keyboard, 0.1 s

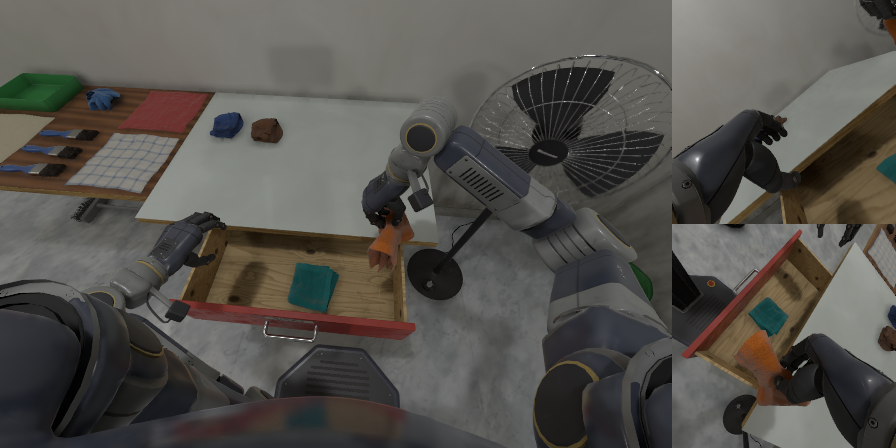R 123 466 307, 44 90 -2, -90 44 8, 5, tips 17 40 123, 20 60 125, 4 60 125, -13 54 122, -27 56 110. L -279 506 279, 17 85 50, -28 52 -81, 59, tips 14 -10 124, 21 -84 126, 4 -84 125, -12 -84 122, -27 -87 109. Base. Head 5 57. Camera 1433, 0 84 54, 100 0 0

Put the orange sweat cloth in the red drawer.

R> d2 f3 s8 x5
